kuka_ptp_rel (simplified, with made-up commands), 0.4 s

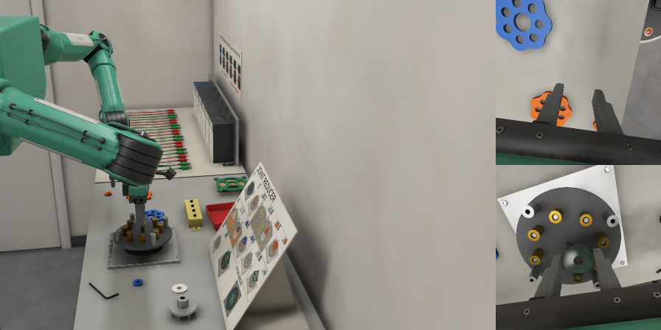R joints 71 12 -108 105 66 -75 98, 401 40 107, -1 -1 -100, 3 -100 1, 39. L joints 64 72 -115 133 -133 62 -17, 302 324 96, 0 -1 -100, -100 1 0, 39. Torso joints 817. Base. Camera 610 -1414 843, 6 93 -37, 100 -6 1

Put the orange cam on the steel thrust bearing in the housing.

R: PTP_REL {A1 -0.46, A2 -1.55, A3 0.38, A4 -1.67, A5 0.21, A6 -0.23, A7 -0.18}
R: GRIP(29.0)
L: PTP_REL {A1 -2.63, A2 12.44, A3 -4.22, A4 -3.01, A5 -2.50, A6 -10.56, A7 -30.11}
